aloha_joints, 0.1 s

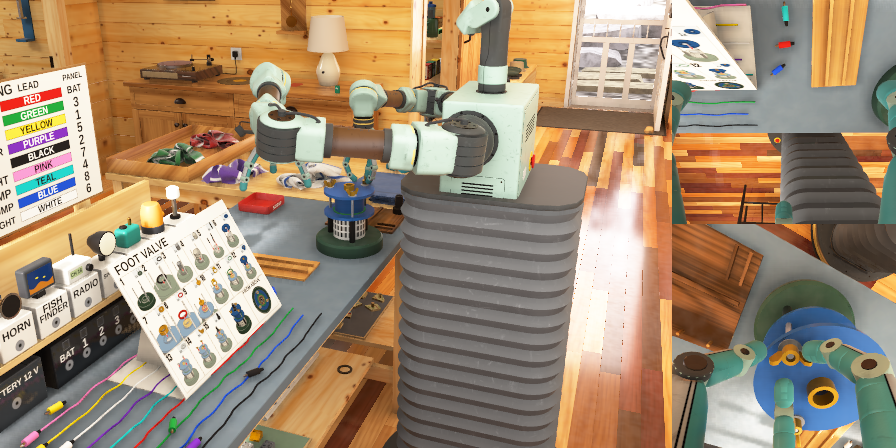R joints 75 54 -70 120 -139 126 114, 425 -265 982, 0 0 -100, 9 100 0, 35, tips 0 -25 147, 22 14 147, -22 12 147. L joints 96 30 -80 95 -130 128 -41, 512 135 1084, 0 0 -100, 48 -88 0, 142, tips 0 88 144, 76 -44 143, -76 -44 143. Torso joints 399. Base. Camera -235 1593 1601, 35 -86 -36, -93 -37 -1
[1.671, 0.517, -1.402, 1.652, -2.263, 2.232, -0.709, 1.00, 0.000, 0.088, 0.144, 0.076, -0.044, 0.143, -0.076, -0.044, 0.143, 1.301, 0.940, -1.216, 2.087, -2.428, 2.203, 1.990, 0.25, 0.000, -0.025, 0.147, 0.022, 0.014, 0.147, -0.022, 0.012, 0.147, 0.399, 0.000, 0.000, 0.000]

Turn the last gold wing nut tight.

[1.671, 0.517, -1.402, 1.650, -2.263, 2.231, -0.710, 1.00, 0.000, 0.088, 0.144, 0.076, -0.044, 0.143, -0.076, -0.044, 0.143, 1.213, 0.930, -1.097, 2.091, -2.523, 2.316, 2.533, 0.25, 0.000, -0.025, 0.147, 0.020, 0.015, 0.146, -0.022, 0.013, 0.147, 0.399, 0.000, 0.000, 0.000]
